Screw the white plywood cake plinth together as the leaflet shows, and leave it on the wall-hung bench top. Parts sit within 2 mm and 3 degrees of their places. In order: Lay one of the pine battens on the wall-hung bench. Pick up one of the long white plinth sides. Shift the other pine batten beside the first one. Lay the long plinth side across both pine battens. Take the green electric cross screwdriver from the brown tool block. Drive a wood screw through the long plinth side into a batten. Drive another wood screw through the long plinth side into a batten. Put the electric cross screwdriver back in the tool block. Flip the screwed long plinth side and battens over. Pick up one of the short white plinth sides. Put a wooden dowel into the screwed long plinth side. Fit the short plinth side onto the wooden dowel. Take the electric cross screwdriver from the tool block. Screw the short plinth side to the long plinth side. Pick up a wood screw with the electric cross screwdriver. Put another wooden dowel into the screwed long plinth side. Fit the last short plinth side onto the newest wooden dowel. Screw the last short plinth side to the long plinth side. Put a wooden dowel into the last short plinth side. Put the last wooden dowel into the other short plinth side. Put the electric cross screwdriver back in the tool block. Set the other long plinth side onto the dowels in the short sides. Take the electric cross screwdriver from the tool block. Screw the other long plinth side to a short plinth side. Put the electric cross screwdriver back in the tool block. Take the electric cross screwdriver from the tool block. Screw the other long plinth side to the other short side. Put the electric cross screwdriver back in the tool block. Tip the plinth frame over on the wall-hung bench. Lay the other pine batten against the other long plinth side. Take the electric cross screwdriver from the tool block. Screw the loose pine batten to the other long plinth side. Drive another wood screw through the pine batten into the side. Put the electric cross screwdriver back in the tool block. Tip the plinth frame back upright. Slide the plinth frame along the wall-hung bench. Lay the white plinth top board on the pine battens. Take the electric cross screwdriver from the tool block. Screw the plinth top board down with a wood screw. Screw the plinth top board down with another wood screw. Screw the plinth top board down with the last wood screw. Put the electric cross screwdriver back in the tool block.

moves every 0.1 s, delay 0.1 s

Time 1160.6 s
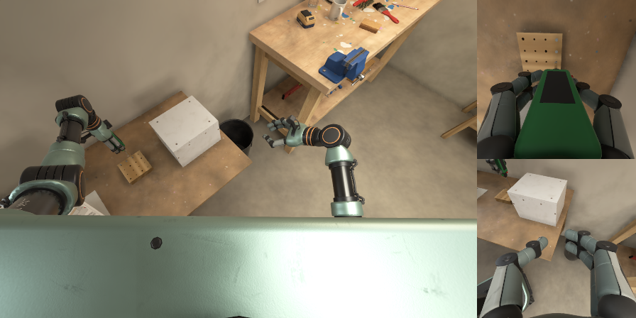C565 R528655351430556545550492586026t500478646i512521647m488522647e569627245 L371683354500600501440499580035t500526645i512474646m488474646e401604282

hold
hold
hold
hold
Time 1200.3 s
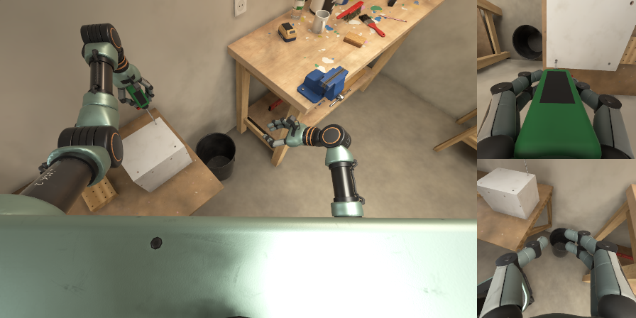C565 R528655350430556545550492586026t500478646i512521647m488522647e569627244 L408645380499600500425499433035t500526645i512474646m488474646e421596301

L500502498
L500502498
L500502498
L501502498
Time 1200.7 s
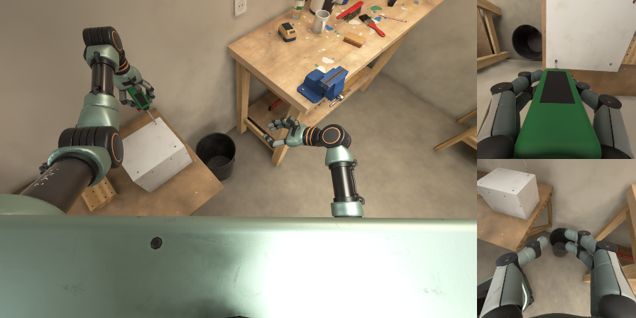C565 R528655350430556545550492586026t500478646i512521647m488522647e569627244 L408647380499600500425499433035t500526645i512474646m488474646e421596301

L501502498
hold
L500498499
hold
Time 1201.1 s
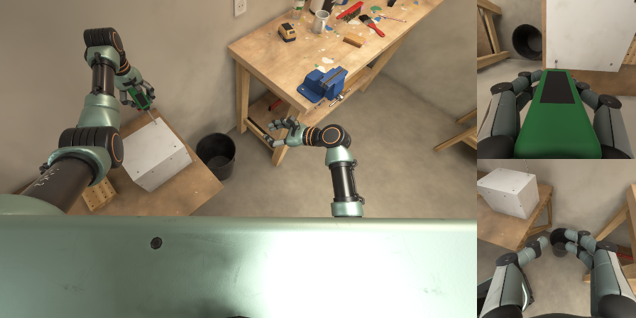C565 R528655351430556545550492586026t500478646i512521647m488522647e569627245 L408647380499600500425499433035t500526645i512474646m488474646e421596302

hold
hold
L501498498
hold
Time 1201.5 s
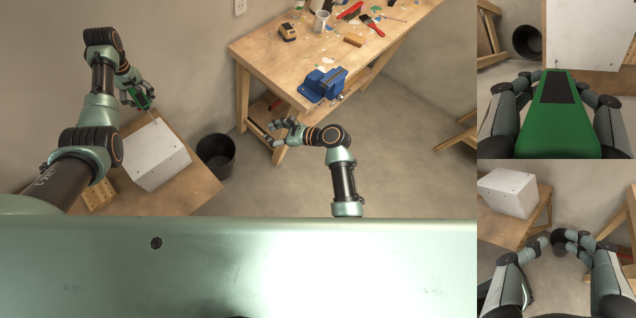C565 R528655351430556545550492586026t500478646i512521647m488522647e569627244 L408647380500600500425499433035t500526645i512474646m488474646e421596301

hold
L501500498
L501502498
L501504498
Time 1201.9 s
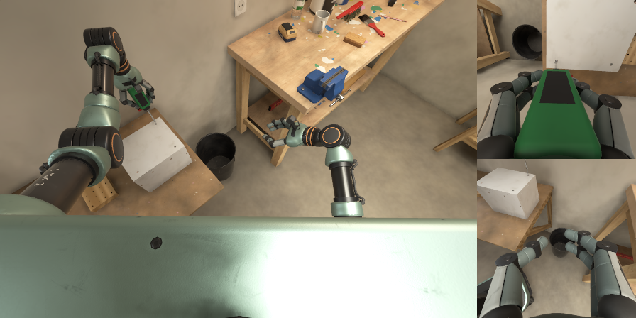C565 R528655351430556545550492586026t500478646i512521647m488522647e569627244 L408647380499600500425499433035t500526645i512474646m488474646e421596301

hold
L500505499
hold
hold
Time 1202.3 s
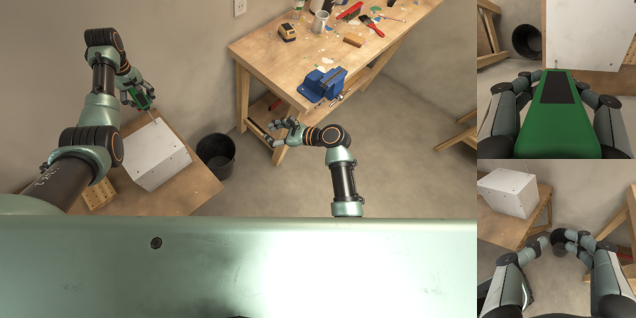C565 R528655351430556545550492586026t500478646i512521647m488522647e569627245 L408648381499600500426499433035t500526645i512474646m488474646e421596302

L501506499
hold
hold
L500505499
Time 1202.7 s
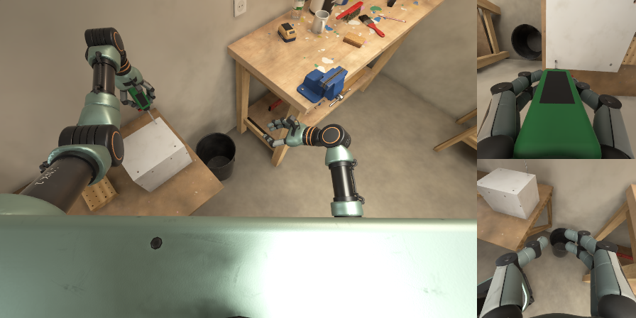C565 R528655351430556545550492586026t500478646i512521647m488522647e569627245 L408648381499600499426499433035t500526645i512474646m488474646e421595303

hold
hold
L501505499
hold
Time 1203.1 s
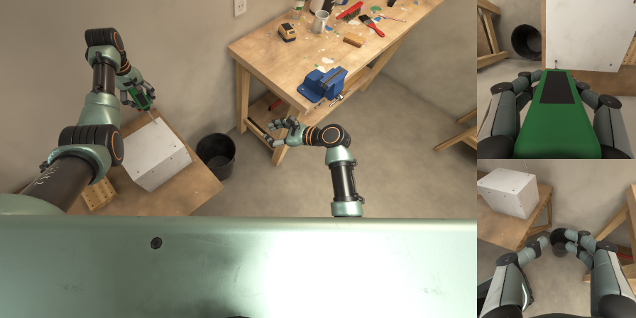C565 R528655351430556545550492586026t500478646i512521647m488522647e569627245 L408648381499600499426499433035t500526645i512474646m488474646e421595303

hold
hold
hold
hold
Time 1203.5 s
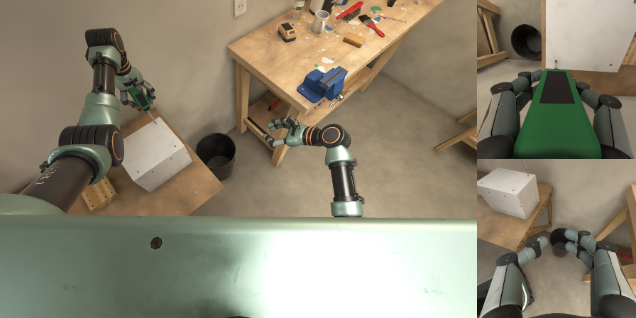C565 R528655351430556545550492586026t500478646i512521647m488522647e569627245 L408648380499600499426499433035t500526645i512474646m488474646e421595303

L501505499
L501506499
L501507499
hold
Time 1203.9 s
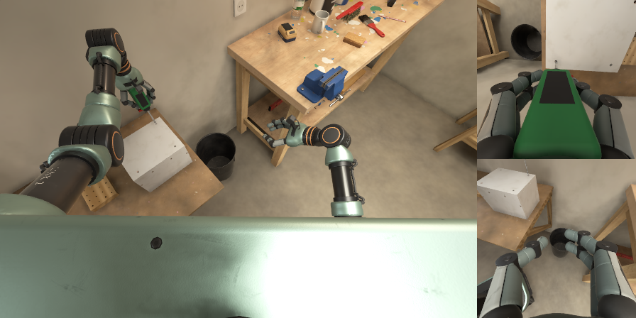C565 R528655351430556545550492586026t500478646i512521647m488522647e569627245 L408648381499600499426499433035t500526645i512474646m488474646e421595303

L500507499
hold
L500507499
hold
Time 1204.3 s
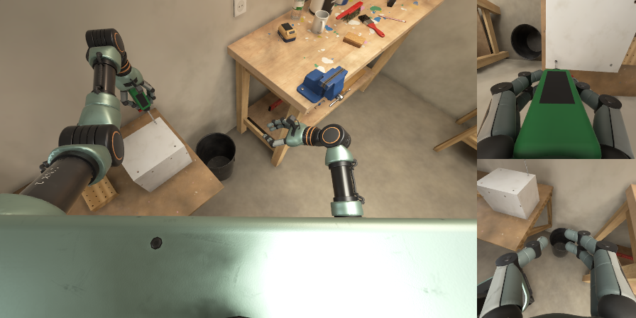C565 R528655351430556545550492586026t500478646i512521647m488522647e569627245 L408648381499600499426499433035t500526645i512474646m488474646e421595303

hold
L501507499
hold
L501508499
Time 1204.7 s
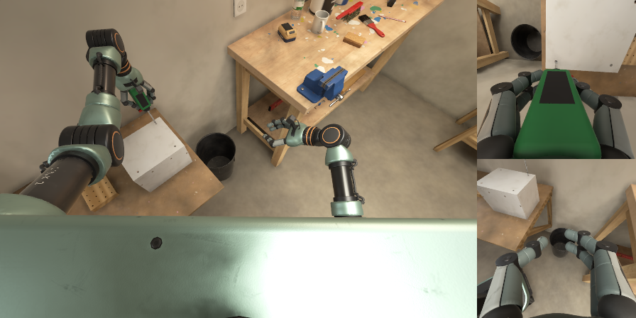C565 R528655351430556545550492586026t500478646i512521647m488522647e569627245 L408649381499600499426499433035t500526645i512474646m488474646e421595303

hold
L500507499
hold
hold
